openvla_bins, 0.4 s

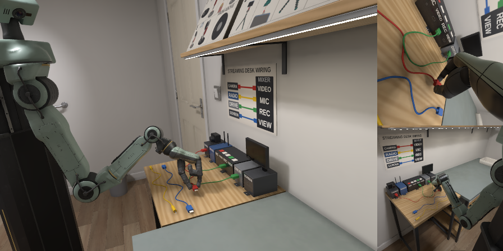R 22 240 936, 21 95 -23, 97 -17 19, 5, tips 19 39 149, 21 74 151, 8 53 79, -13 51 70. Base. Camera 504, -10 -97 -24

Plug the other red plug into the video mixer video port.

138 100 155 121 55 110 0 129 132 127 129 124 127 128 128 127 128 128 128 128 128 128
